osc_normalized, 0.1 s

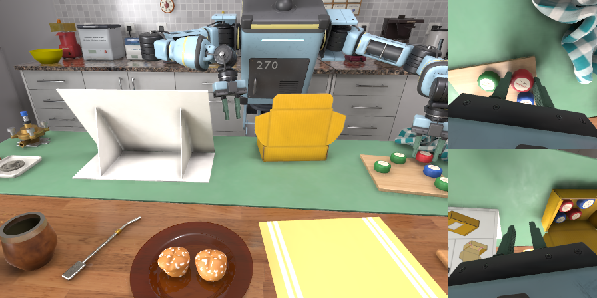R 459 -192 126, 36 14 -92, -35 94 1, 30. L 558 431 43, 5 -1 -100, 49 87 1, 44. Base. Camera 1360 -161 442, -89 -6 -44, -7 100 0

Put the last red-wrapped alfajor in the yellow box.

[0.000, 0.000, 0.000, 0.000, 0.000, 0.000, 0.46, -0.030, -0.057, 0.105, 0.000, -0.001, -0.021, 0.23, 0.000, 0.000, 0.000]
